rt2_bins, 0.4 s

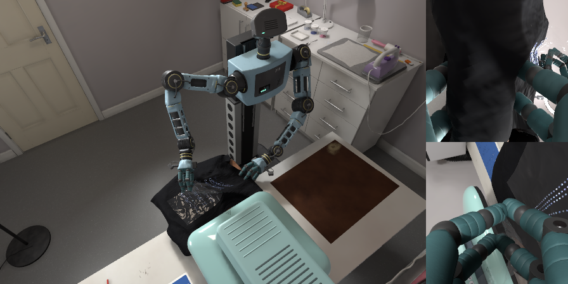R 308 -636 913, 78 -48 -41, -25 36 -90, 0, tips 16 3 128, 19 12 134, -19 4 132, -19 -6 132. L 354 -337 808, 8 -98 -19, 1 -19 98, 38, tips 18 20 131, 19 -35 131, -19 -35 131, -19 20 131. Camera 995 -825 1991, -59 31 -74, 53 85 -7

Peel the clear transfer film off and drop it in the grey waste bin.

0 125 99 127 126 127 114 255 128 128 128 128 128 128 128 128 128 128 128 128 128 128 128 128 128 128 201 128 128 128 128 128 128 128 128 128 128 128 128
